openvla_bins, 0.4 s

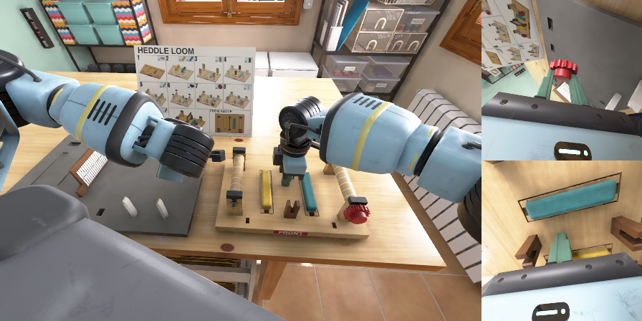R 125 59 563, 0 71 70, -6 70 -71, 0. L -183 -12 515, -46 1 89, -23 97 -13, 30. Base. Head 24 45. Camera 474, 0 -71 -71

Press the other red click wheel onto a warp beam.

128 128 128 128 128 128 1 181 150 89 181 131 56 0 128 128 128 128 128
